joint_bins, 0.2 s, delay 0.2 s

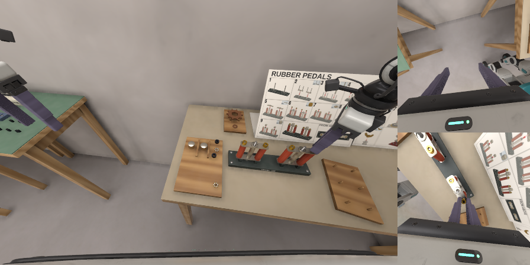R joints 92 78 -85 110 -87 96 170, 397 -399 137, 1 0 -100, 66 -75 0, 15. L joints -34 114 41 91 110 -93 4, 433 453 229, 0 0 -100, -22 -98 0, 92. Torso joints 381. Base. Head -1 48. Camera 148 -1 498, 67 -1 -75, -2 -100 0

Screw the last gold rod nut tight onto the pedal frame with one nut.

128 128 128 128 128 129 126 59 128 128 128 128 128 128 128 183 128 128 128 128 128 128
